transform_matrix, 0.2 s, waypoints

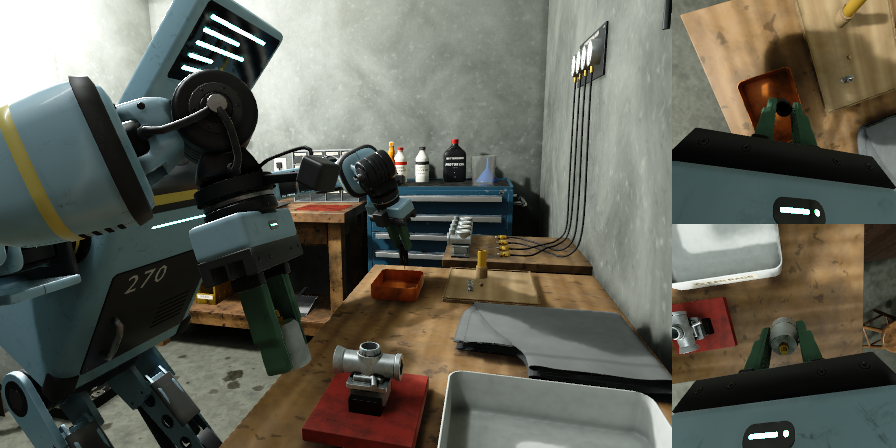R 566 -323 199, 32 -5 -94, 17 -98 12, 34. L 460 425 123, 19 39 -90, 91 -42 1, 21. Base. Camera 760 -640 376, -40 90 -18, 91 40 -3
right matrix: 0.931 0.172 0.323 0.566 0.200 -0.978 -0.054 -0.323 0.307 0.115 -0.945 0.199; gripper: 0.034
left matrix: 0.376 0.907 0.190 0.460 0.820 -0.421 0.387 0.425 0.431 0.010 -0.902 0.123; gripper: 0.021
base: 0.000 0.000 0.000

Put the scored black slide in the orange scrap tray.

right matrix: 0.931 0.172 0.323 0.566 0.200 -0.978 -0.054 -0.322 0.307 0.115 -0.945 0.199; gripper: 0.025
left matrix: 0.312 0.906 0.285 0.465 0.686 -0.422 0.593 0.432 0.658 0.011 -0.753 0.075; gripper: 0.019
